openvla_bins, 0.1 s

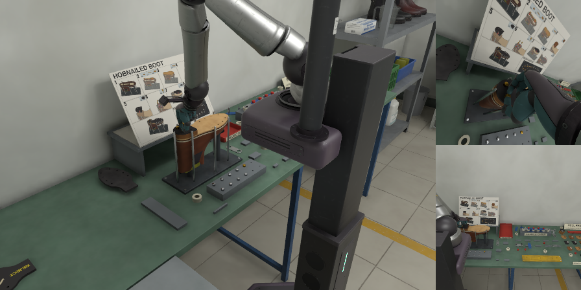R -125 -54 1328, -1 85 52, -37 -49 79, 2, tips 18 34 107, 19 57 108, 6 45 63, -10 43 57, -22 42 51. Base. Camera 846, 0 -87 -49

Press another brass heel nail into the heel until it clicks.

128 129 129 128 128 128 1 128 128 128 128 128 128 128 128 128 128 128 128 128 128 128 128 128 128
